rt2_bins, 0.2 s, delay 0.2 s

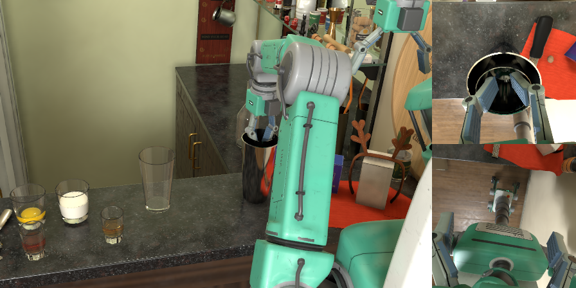R 325 54 445, 0 0 -100, 0 -100 0, 116. L 578 212 168, 0 0 -100, 34 -94 0, 23. Base. Camera -500 485 772, 86 -13 -49, -13 -99 4

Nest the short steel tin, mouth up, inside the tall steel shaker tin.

0 128 128 128 128 128 128 0 128 128 112 128 128 128 190 128 128 128
